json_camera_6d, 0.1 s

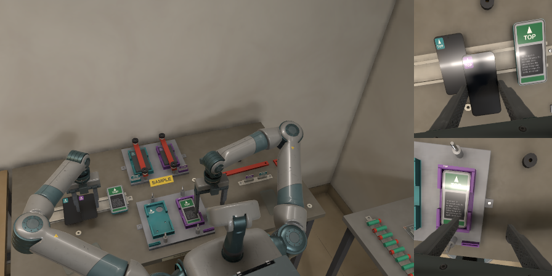R 11 289 1671, -6 76 65, 95 -15 27, 101. L -492 280 1647, -6 76 65, 94 -17 28, 64. Base. Camera 1379, 5 -76 -65
{"right": {"position": [0.011, 0.289, 1.671], "rotation": [-0.301, -0.633, 0.714, 0.952, -0.153, 0.266], "gripper": 0.101}, "left": {"position": [-0.492, 0.280, 1.647], "rotation": [-0.325, -0.628, 0.707, 0.944, -0.172, 0.282], "gripper": 0.064}, "base": [0.000, 0.000, 0.000]}

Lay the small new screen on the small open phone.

{"right": {"position": [0.082, 0.276, 1.691], "rotation": [-0.293, -0.631, 0.719, 0.955, -0.153, 0.254], "gripper": 0.101}, "left": {"position": [-0.420, 0.272, 1.644], "rotation": [-0.327, -0.625, 0.709, 0.944, -0.179, 0.278], "gripper": 0.059}, "base": [0.000, 0.000, 0.000]}
